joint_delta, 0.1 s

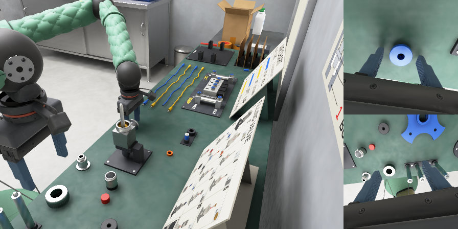R joints 139 62 -123 118 -66 90 -114, 631 -348 1032, 0 0 -100, -28 -96 0, 79. L joints 108 39 -113 113 99 -74 48, 702 113 806, 0 0 -100, -38 -92 0, 63. Torso joints 477. Camera 871 -672 1378, -1 83 -56, 100 4 3

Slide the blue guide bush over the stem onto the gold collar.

L498500499500497502501500
